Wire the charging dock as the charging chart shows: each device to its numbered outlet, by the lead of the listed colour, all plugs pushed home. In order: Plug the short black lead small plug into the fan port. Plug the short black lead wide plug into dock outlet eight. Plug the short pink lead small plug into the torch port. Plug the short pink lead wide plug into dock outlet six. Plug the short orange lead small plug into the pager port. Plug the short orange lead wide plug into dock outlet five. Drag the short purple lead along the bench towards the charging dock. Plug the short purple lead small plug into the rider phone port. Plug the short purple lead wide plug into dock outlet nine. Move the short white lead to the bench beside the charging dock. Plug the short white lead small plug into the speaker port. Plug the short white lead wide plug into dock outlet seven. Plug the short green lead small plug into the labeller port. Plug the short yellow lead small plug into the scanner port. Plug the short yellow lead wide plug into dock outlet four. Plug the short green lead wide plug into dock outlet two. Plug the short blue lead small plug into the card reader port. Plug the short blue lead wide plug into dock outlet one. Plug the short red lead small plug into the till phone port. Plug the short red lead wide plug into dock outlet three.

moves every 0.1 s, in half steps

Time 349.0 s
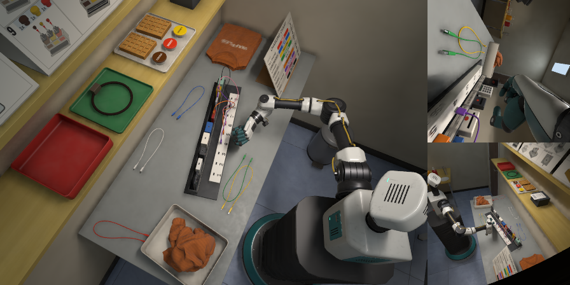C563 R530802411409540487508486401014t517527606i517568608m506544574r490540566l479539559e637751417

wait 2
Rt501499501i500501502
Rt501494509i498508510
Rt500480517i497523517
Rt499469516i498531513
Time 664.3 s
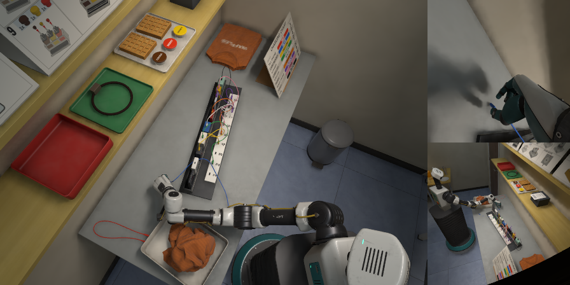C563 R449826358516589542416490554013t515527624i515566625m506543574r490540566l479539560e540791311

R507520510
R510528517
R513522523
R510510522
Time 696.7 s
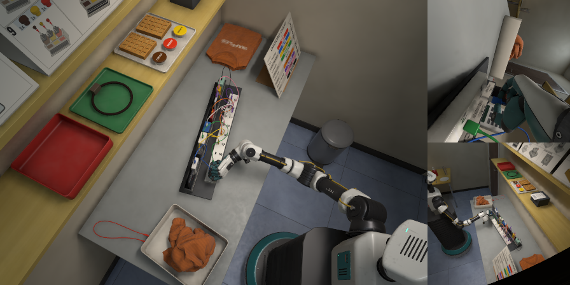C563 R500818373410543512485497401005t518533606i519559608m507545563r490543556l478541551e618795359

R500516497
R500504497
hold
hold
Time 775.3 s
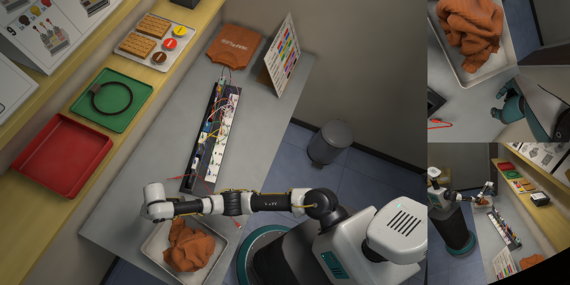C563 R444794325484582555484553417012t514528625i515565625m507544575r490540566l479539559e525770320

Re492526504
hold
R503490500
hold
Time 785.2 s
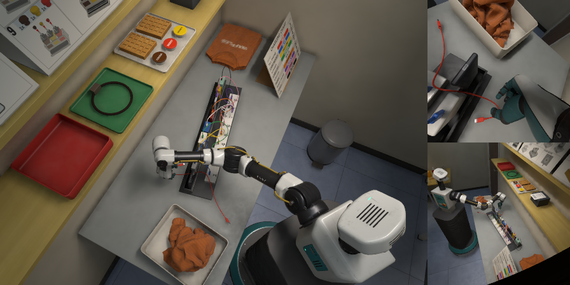C563 R459815372525590535474541413012t514528625i515565625m507544575r490540566l479539559e529768367

R502470488
R502486494
hold
hold
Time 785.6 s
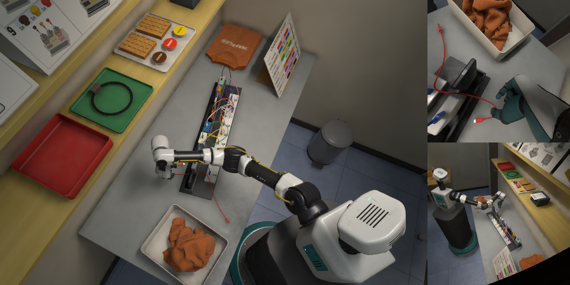C563 R459812371526590535474541413012t514528625i515565625m507544575r490540566l479539559e528767367

hold
hold
hold
hold
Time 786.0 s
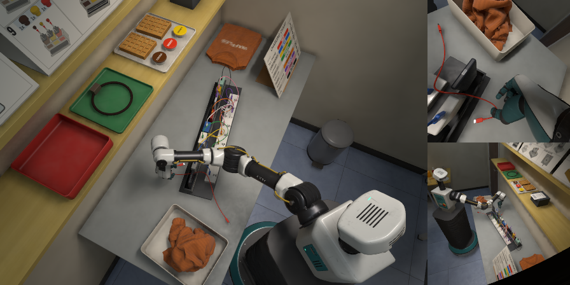C563 R459812371526590535474541413012t514528625i515565625m507544575r490540566l479539559e528767367

hold
R497498500508524499500t501504499i500498499
R493500502514546498500t501509498i501493498m500500498r500500499l500501499
R488500503518562499500t501504499i500498500m499500500r500500501l500500501
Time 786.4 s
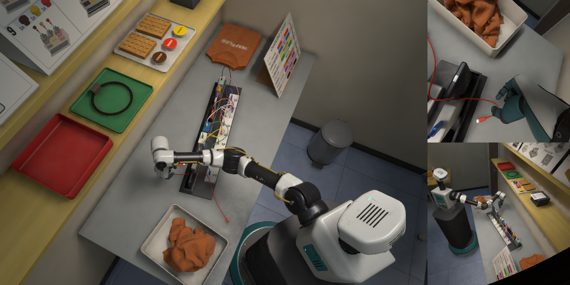C563 R458813372533588534458547422005t515533624i516561624m507544574r490540565l479539559e528767366

R486500504518566499500t501507498i501494499m500500498r500500499l500500499
R486500504520568501500t501511497i501490497m500500497r500500497l501500497
R488500506519568502500t499498501i499501501m500500501r499500500l501500500
R488498506518568504500t500499500i500500501m500500501r500500501
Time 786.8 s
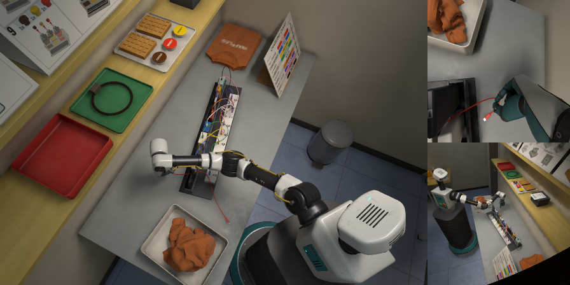C563 R455813373548584526428554456000t516538623i516557624m506543573r490540564l479539558e527769363

R489498507516570505500t499492502i499507502m500500502l500500502
R491500505518570506500m500500501r500500501l500500501
R492502507518568506500i499503501
R493502505518568506500t500498501
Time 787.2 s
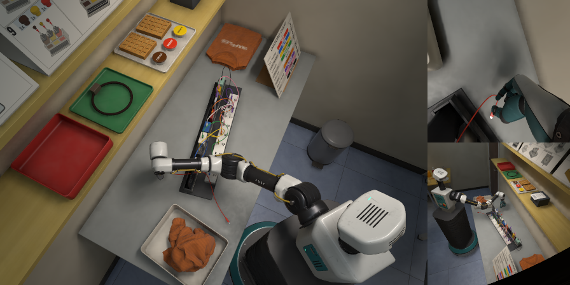C563 R453814374554584511416554500006t515533624i515562625m506544574r490540566l479539559e526771361

R495502506517570508500
R497502508517570508500
R498502506515568510500
R498502506517568511500
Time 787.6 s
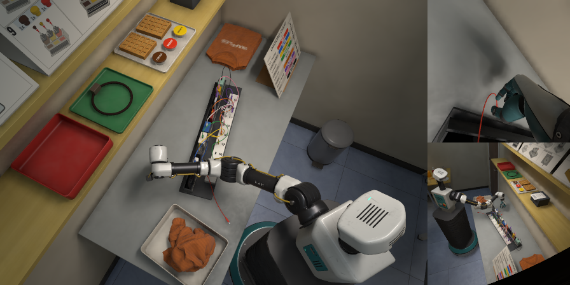C563 R451815374550587495424546545007t515532624i515562626m506544574r490540566l479539559e526774358

R501502506518568512500
R503504505518568512500
R503504505519566515500
R505504504519566515500
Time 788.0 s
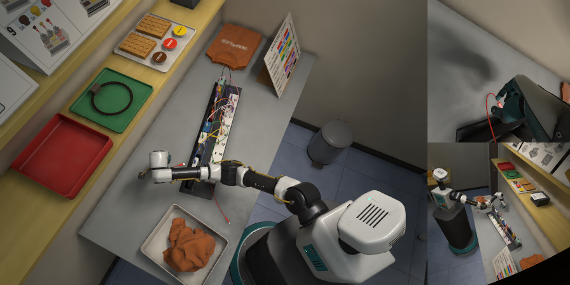C563 R451817376537592486450532580006t515532624i515562626m506544574r490540566l479539559e526776355

R505504504519566518500
R505504504519566521500
R506506502519564521500
R507506501521564522500
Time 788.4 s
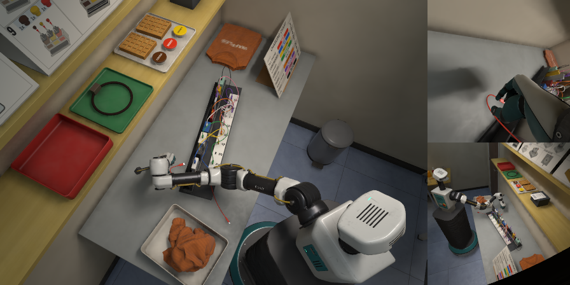C563 R450819376517597486488516598006t515532624i515562626m506544574r490540566l479539559e526780352

R508506499523564523500
R511508499523564526500
R511510499523562529500
R513512500522560530500
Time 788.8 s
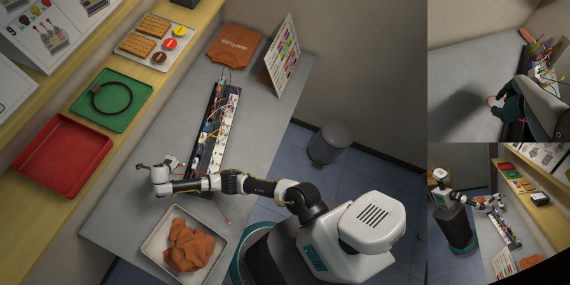C563 R451821377495600499529502596006t515532625i515562626m506544574r490540566l479539559e526783347

R511512499524558531500
R511510499524556531500
R510510497522552533500
R510508497519544531500
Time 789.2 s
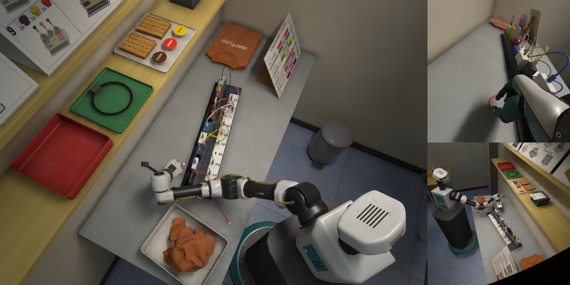C563 R452824377477595520562499578006t515532625i515562626m506544574r490540566l479539559e527786343

R510506497515536522500
R507502498508520512500
R504498498503508505500
hold
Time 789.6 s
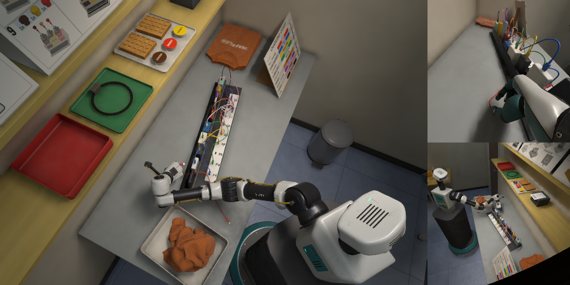C563 R452825378473592528572500570006t515532624i515562626m506544574r490540566l479539559e527788340

hold
hold
R502508501500502500500
R500522503500504500500
R499532502500504500500
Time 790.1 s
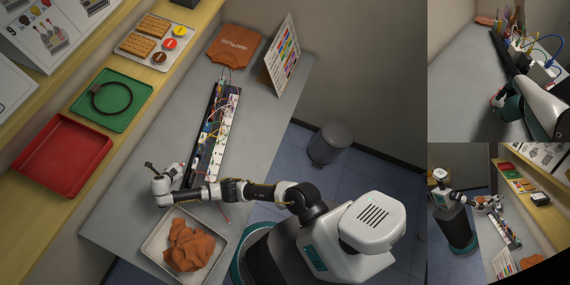C563 R452828378473592528573500569006t515532625i515562626m506544574r490540566l479539559e527788339

R499530502500504500500
R502528501
R503522500
R504512498
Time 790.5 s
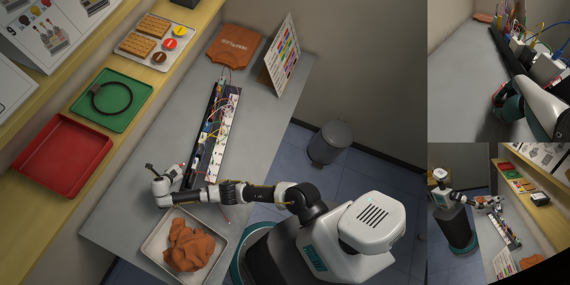C563 R452834378474592529574500568006t515532624i515562626m506544574r490540566l479539559e525787337

hold
R503498500
hold
hold
